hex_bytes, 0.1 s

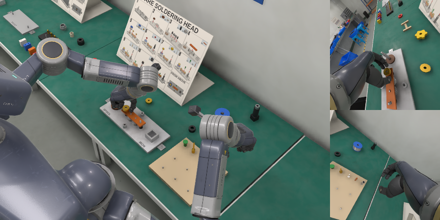R 194 905 653, 0 100 0, 74 0 67, 30, tips 15 24 124, 24 69 125, 6 69 125, -10 40 66, -22 39 59. L -151 1039 947, 0 100 0, 88 0 -48, 31, tips 15 -24 124, 24 -69 125, 6 -69 125, -10 -41 66, -21 -39 59. Base. Camera 1097, 0 74 67, 100 0 0

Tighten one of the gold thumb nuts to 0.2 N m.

800800800800800800AF2800800800800800800800800800800800800800800800800800800800800800B218017E180080182080080081A800800800800800800800800800800
